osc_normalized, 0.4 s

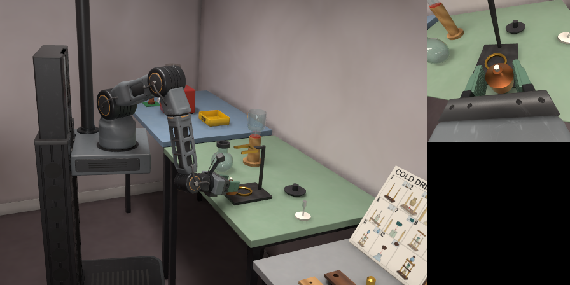R 452 -247 856, 87 43 -26, 45 -89 1, 51. Base. Camera 76 -1723 1578, 19 92 -35, 98 -19 5

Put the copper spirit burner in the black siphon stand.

[0.091, 0.089, -0.030, 0.005, -0.005, 0.051, 0.20, 0.000, 0.000, 0.000]
